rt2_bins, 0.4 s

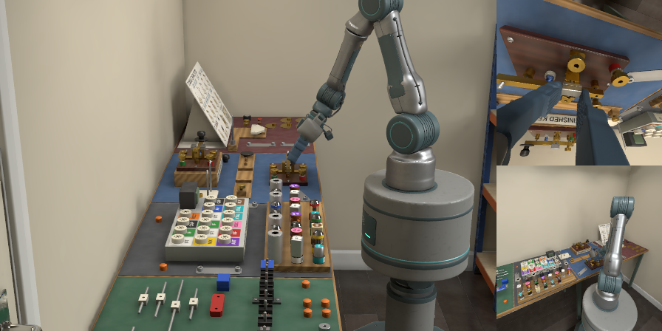R 361 -255 835, 53 6 -84, 15 98 17, 29. Base. Camera 793 2131 1626, -11 -94 -32, -99 12 -1

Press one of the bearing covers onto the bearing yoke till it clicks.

0 128 128 129 128 128 128 130 128 128 128
